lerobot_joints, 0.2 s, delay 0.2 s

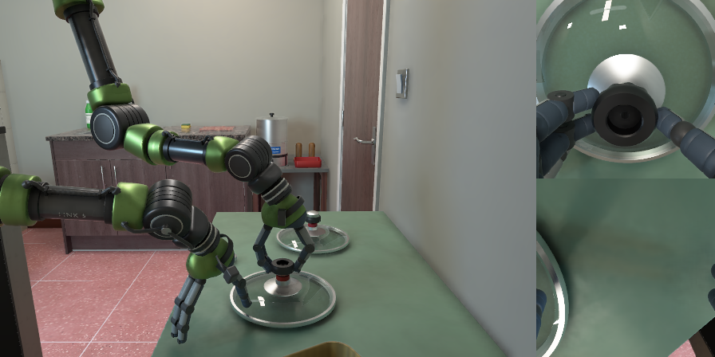R joints -21 -1 83 26 -48 139, 469 -31 32, 1 2 -100, -64 -77 -2, 126, tips 0 -74 146, 12 74 146, -12 74 146. L joints -17 11 77 -15 -52 -157, 579 97 80, -2 1 -100, 100 3 -2, 41, tips 0 30 144, 12 -28 146, -12 -28 146. Torso joints 774. Base. Camera 685 -646 447, -17 96 -23, 98 18 -1
{"right_j1.pos": -21.0, "right_j2.pos": -0.9, "right_j3.pos": 82.8, "right_j4.pos": 26.1, "right_j5.pos": -47.5, "right_j6.pos": 138.8, "right_grip.pos": 100, "right_thumb_x.pos": 0.0, "right_thumb_y.pos": -73.6, "right_thumb_z.pos": 146.2, "right_index_x.pos": 11.5, "right_index_y.pos": 73.9, "right_index_z.pos": 146.4, "right_middle_x.pos": -11.5, "right_middle_y.pos": 73.8, "right_middle_z.pos": 146.4, "left_j1.pos": -16.5, "left_j2.pos": 11.1, "left_j3.pos": 76.9, "left_j4.pos": -15.0, "left_j5.pos": -51.6, "left_j6.pos": -156.6, "left_grip.pos": 32, "left_thumb_x.pos": 0.0, "left_thumb_y.pos": 29.7, "left_thumb_z.pos": 144.0, "left_index_x.pos": 11.5, "left_index_y.pos": -28.0, "left_index_z.pos": 146.0, "left_middle_x.pos": -11.5, "left_middle_y.pos": -28.1, "left_middle_z.pos": 146.1, "t1.pos": 773.8, "forward.pos": 0.0, "left.pos": 0.0, "turn_left.pos": 0.0}

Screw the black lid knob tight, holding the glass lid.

{"right_j1.pos": -21.4, "right_j2.pos": 0.0, "right_j3.pos": 81.4, "right_j4.pos": 24.6, "right_j5.pos": -48.1, "right_j6.pos": 140.1, "right_grip.pos": 100, "right_thumb_x.pos": 0.0, "right_thumb_y.pos": -76.1, "right_thumb_z.pos": 144.9, "right_index_x.pos": 11.5, "right_index_y.pos": 73.9, "right_index_z.pos": 146.4, "right_middle_x.pos": -11.5, "right_middle_y.pos": 73.6, "right_middle_z.pos": 146.4, "left_j1.pos": -15.1, "left_j2.pos": 10.0, "left_j3.pos": 77.9, "left_j4.pos": -6.6, "left_j5.pos": -48.0, "left_j6.pos": -170.1, "left_grip.pos": 20, "left_thumb_x.pos": 0.0, "left_thumb_y.pos": -0.9, "left_thumb_z.pos": 131.7, "left_index_x.pos": 11.5, "left_index_y.pos": -1.8, "left_index_z.pos": 137.2, "left_middle_x.pos": -11.5, "left_middle_y.pos": -3.8, "left_middle_z.pos": 138.3, "t1.pos": 773.4, "forward.pos": 0.0, "left.pos": 0.0, "turn_left.pos": 0.0}
